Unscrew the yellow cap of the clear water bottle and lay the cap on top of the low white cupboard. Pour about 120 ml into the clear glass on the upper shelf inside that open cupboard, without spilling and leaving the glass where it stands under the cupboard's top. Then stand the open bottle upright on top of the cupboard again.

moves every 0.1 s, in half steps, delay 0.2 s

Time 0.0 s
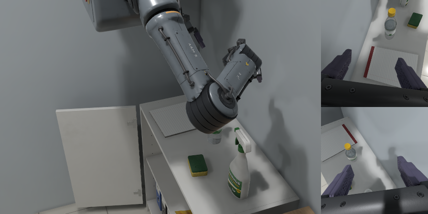C537 R570702554528574562596475487094e527646439 L533725650547575453414527456094e434639689

hold
B496500500
B485498500
B470497500
B457496500
B448495500
B444494500
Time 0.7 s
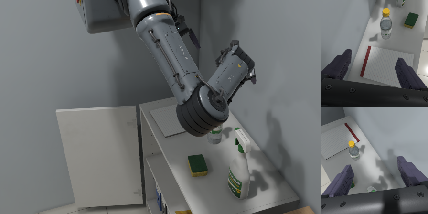C537 R560702550528574562596475487094e516646434 L522725645547575453414527456094e423639685

B444494500
B448495500
B457496499
B470497499
B484499500
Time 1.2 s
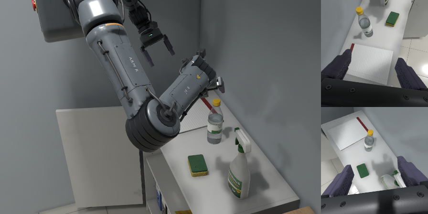C537 R534703538528574562596475487094e493646424 L497725634547575453414526456094e400639675

hold
hold
hold
hold
hold
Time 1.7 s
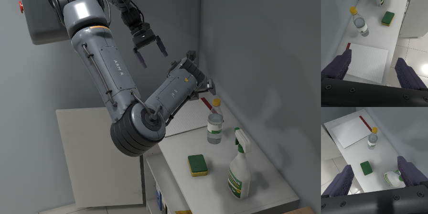C537 R529702536528574562596474487094e485646421 L492725632547575453414527456094e392639671

hold
R499500502501508504500 L504502499497496503500
R498500507502516510497 L510504498495490505500
R495500512506526517500 L516506496491480506500
R493498514508538523496 L521508493486474510500
R492500516509550531500 L525512492481468515500
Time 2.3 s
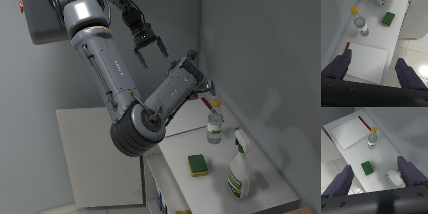C537 R528702537529574560596478481094e485648422 L493726631547575453415524453094e393640671

R493500520510556535500 L531512493479462515500
R489500523512558534500 L531512491479462515500
R489498523512560532497 L531512491479462515500
R491500523514560532500 L529512491477460514500
R493500522513560530500 L528512489477460514500
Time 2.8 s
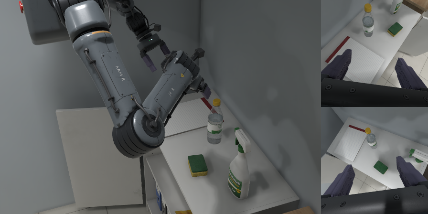C537 R526702542534578553578508438090e485656430 L500729629552573456433503426094e395648666

R493502520515562529500e482548562 L526512488477462514500
R495500524517562527497 L526510490477462514500
R493502524517562527500 L524512490477462514500
R495500524516564525500 L524510490476462512500e504534466
R497500523518564522500 L524510488474464512500e502534465
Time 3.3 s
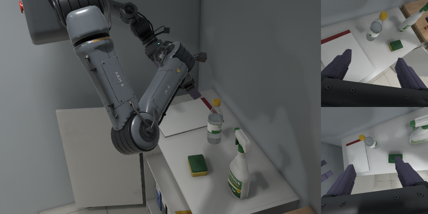C537 R524702548539581543526535410084e481669445 L508732626558571460466476409094e397657659

R495502524518564522497e443538580 L522510489474464512500e504530466
R497500523519564520500e465520558 L524508488474462510500
R500500527519564518500e491508533 L522508489472462511500
R500502525519564518500e511500518 L519510485472464511500
R500498525522562515497e524496513 L520508489473464509500
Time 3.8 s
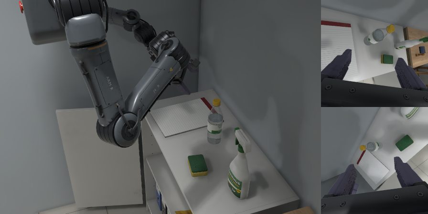C537 R523702556544585531456550425081e468681468 L515735623564568465508449414094e398668647

R504500524522562513500 L518510488471464509500
R504502524522564513500 L517508486471464509500
R503500528523564511500 L518506488471464509500
R504500526523564509497 L518506488469464509500
R506500525525564508500 L517506486469466507500
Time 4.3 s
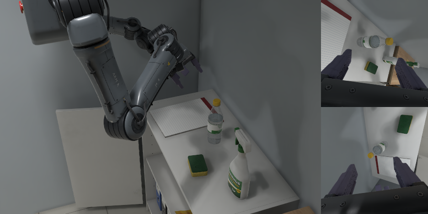C537 R523703563547586520417551477078e476679473 L520737619569565470539430440094e399674636

R505500528524564507500 L513506487471466507500
R507502527524564507500 L513506485468466506500
R507502529526564504497 L513506487468466506500
R509500529525564502500 L511506485468466506500e499516445
R509500529525564502500 L511504485468466506500e500516442
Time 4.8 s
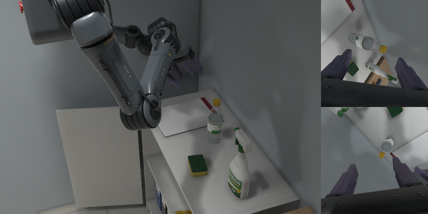C537 R525703570550586510417544536075e484677479 L524739616574562474557421476094e399678627

R509502529527564500500 L510504483466466504500
R511502528526564498497 L511504485466466504500
R513500528528562497500 L508504484466468504500
R511500530528562495500 L508504484466468502500
R513502530527562493500 L506504484465468500500
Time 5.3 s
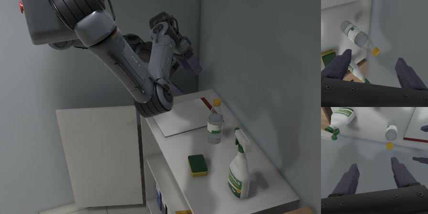C537 R528703578552585498462525589069e494671491 L528741611579558480561425526094e400682609

R513502530529562493500 L506502484465470500500
R515502529529562493500 L504502483466470502500
R516502531529562491496 L504502483463470501500
R516502531528562489500 L504502483463470499500
R518502531528562487495 L502500483463470499500e506496441
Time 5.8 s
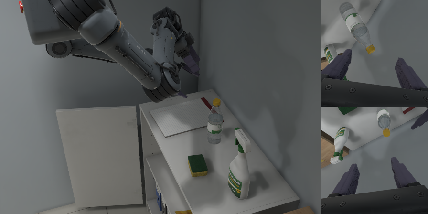C537 R531704586554584490516501599069e498667501 L529741607583553485549440563094e400683598

R518502533530562487500 L500500484463470499500
R518502533529560485500 L502500481463472499500
R518502533529560483500 L502500481462472497500
R520502532529558483500 L500500482462472497500e496494476
R519502528527552483500 L496500484466476496500e487498499
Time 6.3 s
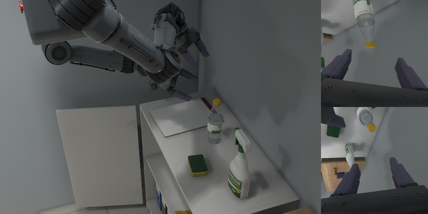C537 R536705595554581480567472569064e499660516 L530742602588548491526468591094e402682583

R516502525523544484497 L497500488472480496500e491498496
R511500520516534490497 L499500488477484497500e496498491
R507500513511522493497 L500500490485490497500e497498495
R504500507507510496500 L499500496494496499500
hold
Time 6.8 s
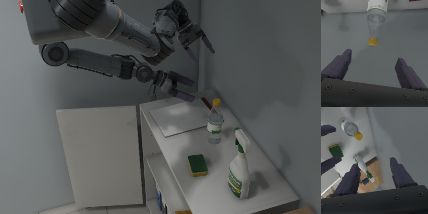C537 R541705602554579472584450523062e494653531 L529742598590543497504497600094e401681579

R501502498500500500500
hold
R500500500
hold
hold
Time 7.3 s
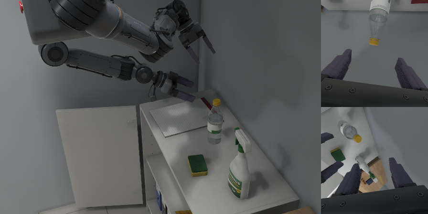C537 R542705603555579472584448517061e493652532 L529742597591542498503500600094e400680578

hold
R500504500 L500504500
R500514500e500514500 L500514500e500514500
R498528500e502530500 L500528502e498530500
R498542500e500540500 L500542500e500540500
R500550500e496542501 L500550500e503542503
R500548500e496542501 L500548500e503542503
